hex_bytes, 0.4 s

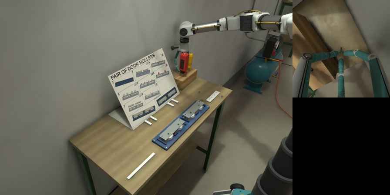R 232 763 1337, -4 99 -10, 19 11 98, 16, tips 0 -15 200, 13 7 199, -12 7 199. Base. Camera 801, -1 60 80, 100 1 0

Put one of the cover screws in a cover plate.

8128078D8800800800E85800800800800800800800800800800800800
